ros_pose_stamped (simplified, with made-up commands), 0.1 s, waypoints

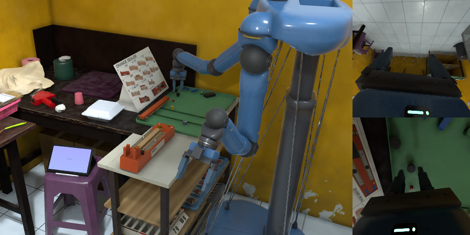R 553 -565 54, 0 -1 -100, -100 -8 0, 36. L 227 544 198, 23 52 -82, -91 41 0, 94. Base. Camera 44 1523 932, 21 -87 -45, -97 -25 2
right_pose: {position: {x: 0.5527, y: -0.5647, z: 0.0540}, orientation: {x: 0.733, y: -0.680, z: 0.002, w: 0.002}}
right_gripper: {position: 0.0360}
left_pose: {position: {x: 0.2273, y: 0.5436, z: 0.1981}, orientation: {x: -0.520, y: 0.801, z: 0.160, w: 0.249}}
left_gripper: {position: 0.0940}
base: {forward: 0.0000, left: 0.0000, turn_left: 0.000}

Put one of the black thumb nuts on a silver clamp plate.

right_pose: {position: {x: 0.5526, y: -0.5669, z: 0.0302}, orientation: {x: 0.730, y: -0.684, z: 0.002, w: -0.002}}
left_pose: {position: {x: 0.2274, y: 0.5434, z: 0.1980}, orientation: {x: -0.516, y: 0.805, z: 0.161, w: 0.245}}
base: {forward: -0.0002, left: -0.0008, turn_left: 0.000}
